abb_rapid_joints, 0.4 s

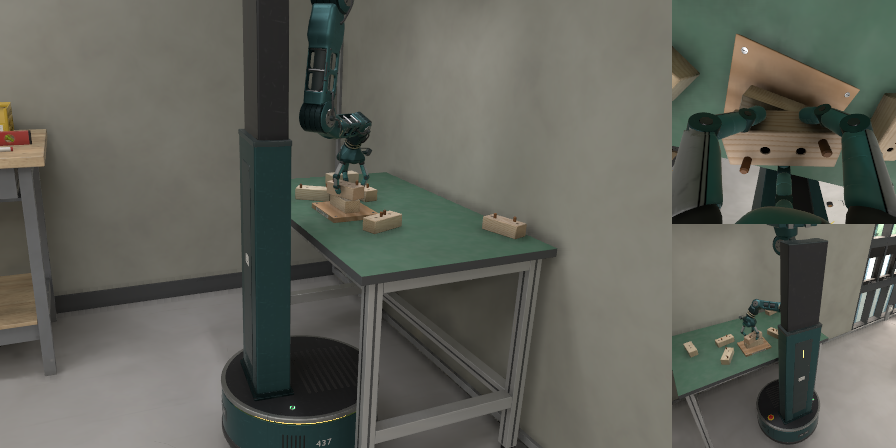R joints -41 -17 104 32 -62 126, 223 193 87, -3 -1 -100, -5 -100 1, 58, tips 0 -33 150, 25 14 149, -44 25 152. Torso joints 811. Base. Camera -498 -1733 598, 32 90 -30, 95 -32 3
MoveAbsJ [-40.7,-17.1,103.9,32.1,-62.4,125.6], vmax, fine, tool0;
g_MoveTo 58.4;
Set_thumb [0.0,-32.6,149.6];
Set_index [25.0,14.4,149.2];
Set_middle [-44.2,25.5,152.5];
Set_torso [810.6];
Set_base [0.0,0.0,0.0];

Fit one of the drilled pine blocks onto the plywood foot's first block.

MoveAbsJ [-40.8,-17.3,104.1,32.1,-62.3,125.5], vmax, fine, tool0;
g_MoveTo 84.7;
Set_thumb [0.0,-57.9,152.3];
Set_index [48.6,28.0,152.8];
Set_middle [-48.2,28.0,152.5];
Set_base [0.2,0.0,0.0];
